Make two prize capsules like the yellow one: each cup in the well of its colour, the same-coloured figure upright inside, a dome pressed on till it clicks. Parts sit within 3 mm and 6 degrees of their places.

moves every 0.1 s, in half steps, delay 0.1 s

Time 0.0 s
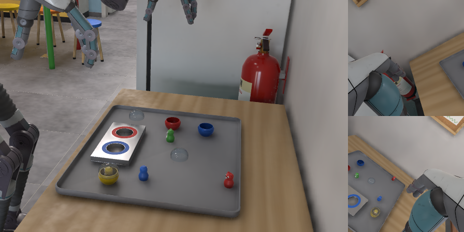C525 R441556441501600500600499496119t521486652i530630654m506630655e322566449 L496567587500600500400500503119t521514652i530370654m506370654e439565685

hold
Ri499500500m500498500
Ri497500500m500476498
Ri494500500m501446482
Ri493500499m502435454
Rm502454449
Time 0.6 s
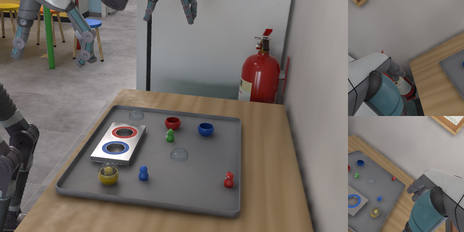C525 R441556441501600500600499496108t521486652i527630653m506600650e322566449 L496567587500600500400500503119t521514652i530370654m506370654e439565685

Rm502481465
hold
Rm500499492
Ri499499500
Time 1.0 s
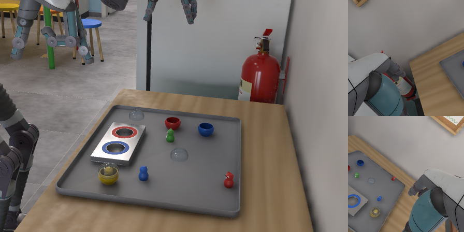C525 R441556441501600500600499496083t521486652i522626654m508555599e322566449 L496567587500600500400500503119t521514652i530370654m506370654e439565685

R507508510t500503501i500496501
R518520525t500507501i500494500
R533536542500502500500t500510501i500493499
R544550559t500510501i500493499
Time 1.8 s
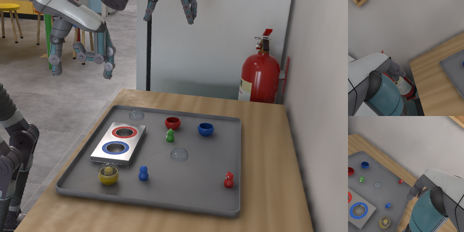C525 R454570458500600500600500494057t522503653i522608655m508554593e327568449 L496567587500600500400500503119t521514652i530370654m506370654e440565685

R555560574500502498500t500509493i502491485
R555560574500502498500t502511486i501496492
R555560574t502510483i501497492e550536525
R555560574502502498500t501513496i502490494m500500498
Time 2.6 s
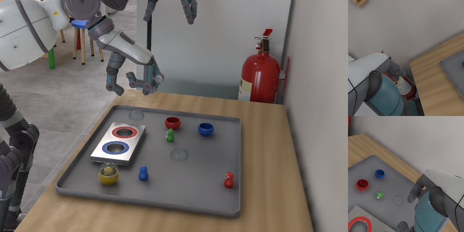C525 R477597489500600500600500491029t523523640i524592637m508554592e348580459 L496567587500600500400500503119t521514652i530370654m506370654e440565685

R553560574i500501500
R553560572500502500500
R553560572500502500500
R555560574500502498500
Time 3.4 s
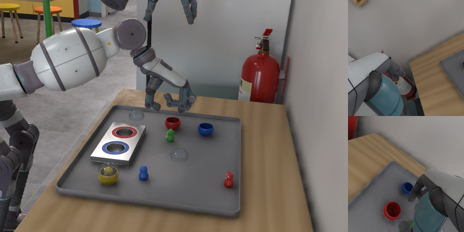C525 R500622520499600500599501488030t524523635i524593637m508554593e370597484 L496567587500600500400500503119t521514652i530370654m506370654e440565685

R509524511
hold
hold
hold
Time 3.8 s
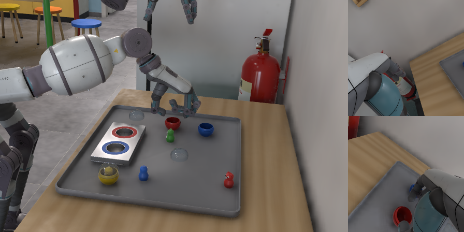C525 R503628524500600500599500488030t524523635i524593637m508554593e372599488 L496566587500600500400500503119t521514652i530370654m506370654e439565685

hold
R496504498
R492510495
R494516498
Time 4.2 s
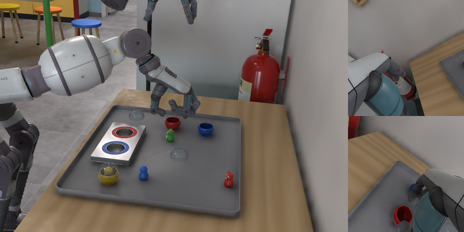C525 R502628524500600500599500488030t524523635i524593637m508554593e371599487 L496567587500600500400500503119t521514652i530370654m506370654e439565685

R498518500
R502516500
R502512500t500501498i500499498
R500506500t501505498i501495498
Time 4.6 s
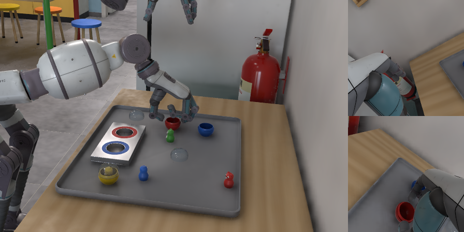C525 R502632523500600500599500488030t524523635i524593637m508554593e370600488 L496567587500600500400500503119t521514652i530370654m506370654e439565685

R500504500t501508499
Rt500503500i500495500
R500500500t500498500i500500501
Rt500501499i500498499m500500499
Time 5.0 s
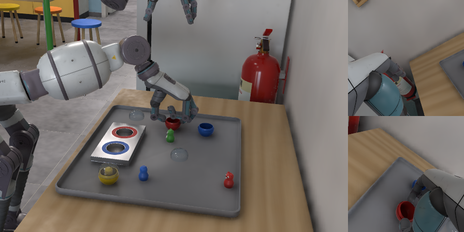C525 R502633523500600500599500488024t524527634i525589635m508554593e369600488 L496566587500600500400500503119t521514652i530370654m506370654e439565685

Rt501504498i501496498m501500496
Rt500506498i501494498
Rm500500496
R498496500t500506498m500500496
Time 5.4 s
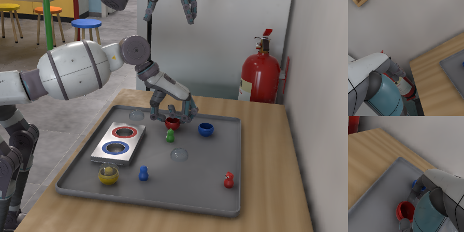C525 R502633523500600500599500488024t524527633i525589635m509554590e369600488 L496567587500600500400500503119t521514652i530370654m506370654e439565685

R490480495i501493498m500500496
R479462489m500500496
R452458473
R423468459t501506499m500500496
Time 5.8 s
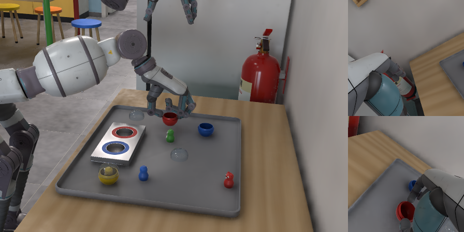C525 R500628522500600500599500488024t524527633i525589635m509554585e368599486 L496567587500600500400500503119t521514652i530370654m506370654e439565685

R407482450
R403492448m500500497
R407500450m500501497
R419506457500502502500
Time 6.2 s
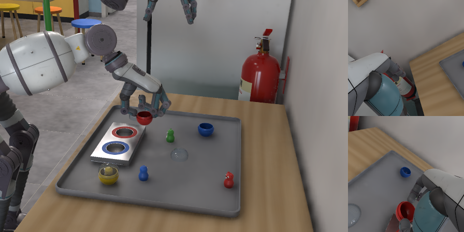C525 R479623511501600500599499488024t524527634i525588635m509555580e350595475 L496566587500600500400500503119t521514652i530370654m506370654e439565685

R444510468
R467512482500500502500
R486508493
R496504498
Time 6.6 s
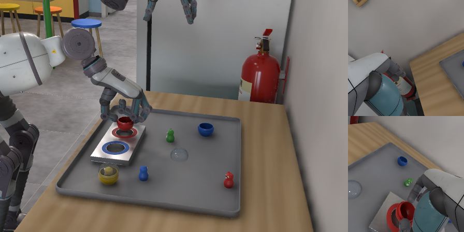C525 R468625505500600500599500487024t524527634i525588635m509555578e335590469 L496566587500600500400500503119t521514652i530370654m506370654e439565686

R500502500
hold
R500502500
R500512500
R500522500
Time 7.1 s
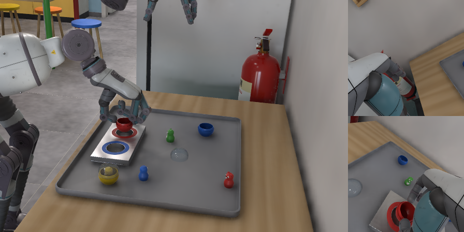C525 R468626505500600500599500487024t524527634i525588635m509555578e335590469 L496567587500600500400500503119t521514652i530370654m506370654e439565685

R500524500
R500522500t501505499i501495499
R500516500t500502500i500498500
Rt500499500i500501500
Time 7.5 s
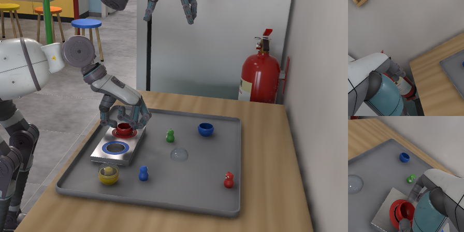C525 R468630505500600500599500487024t524527634i525588635m509555578e334591470 L496567587500600500400500503119t521514652i530370654m506370654e439565685

hold
Rt500499500i500502500
Rt500498500
Rt500496501i499504501m500499506
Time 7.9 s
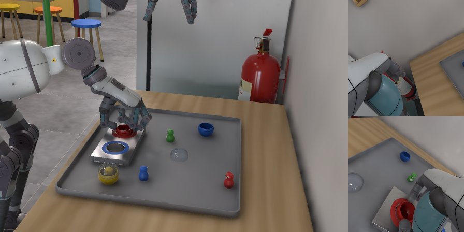C525 R468631505500600500599500487026t524526634i525590635m509555578e334592471 L496567587500600500400500503119t521514652i530370654m506370654e439565685

Rt500497501m500500507
Rm500500507
R500488500m500500507
R500466500m500500507
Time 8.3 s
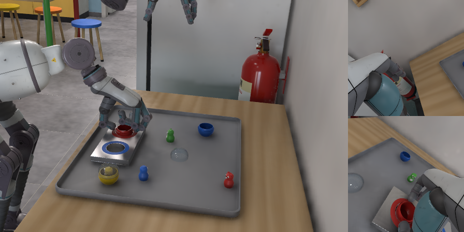C525 R468631505500600500599500487031t524523635i524593636m509555586e334592471 L496567587500600500400500503119t521514652i530370654m506370654e439565685

R522464503m500500505
R557482510
R589496516
R605500517
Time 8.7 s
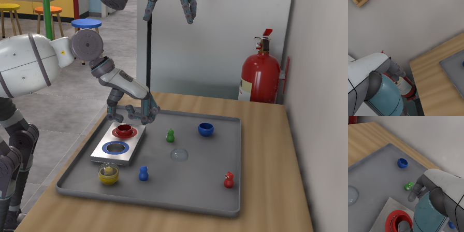C525 R476626506500600500599500487031t524523635i524593636m509555592e341592471 L496566587500600500400500503119t521514652i530370654m506370654e439565685

R611500519
R611500519
R611500521
R611500521
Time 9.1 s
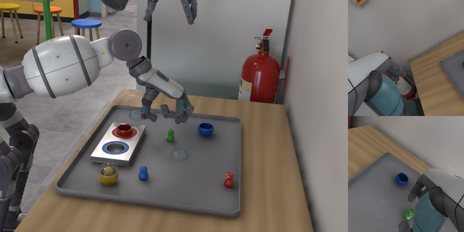C525 R500626510499600500599501487031t524523635i524593636m509555592e364595479 L496567587500600500400500503119t521514652i530370654m506370654e440565685

R607500519
R599502516
R577506513
R548512509
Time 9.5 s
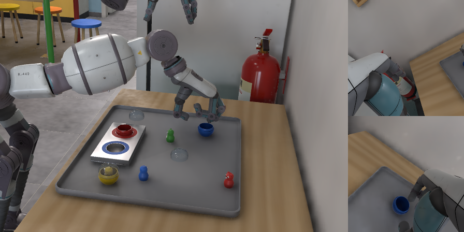C525 R520626514499600500599501487031t524523635i524593636m509555592e385594489 L496567587500600500400500503119t521514652i530370654m506370654e440565685

R522512505
hold
R500502498
hold
